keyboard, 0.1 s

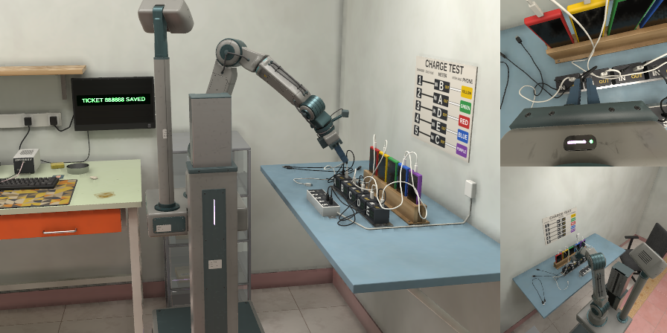R 334 530 2141, 53 84 13, 10 8 -99, 11. Base. Camera 670, 0 25 97, 100 0 0

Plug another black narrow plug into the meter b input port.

> d7 f11 k1 q1 x11
